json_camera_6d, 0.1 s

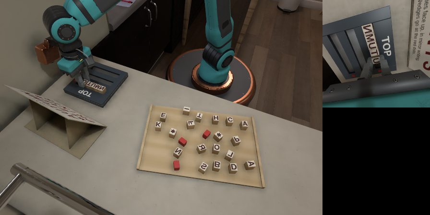R -286 -97 759, -1 62 79, -42 71 -56, 21. Camera 1363, 2 -61 -79
{"arm": {"position": [-0.286, -0.097, 0.759], "rotation": [0.908, 0.338, -0.247, -0.418, 0.712, -0.564], "gripper": 0.021}}

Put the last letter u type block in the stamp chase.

{"arm": {"position": [-0.284, -0.095, 0.761], "rotation": [0.908, 0.337, -0.249, -0.418, 0.712, -0.564], "gripper": 0.000}}
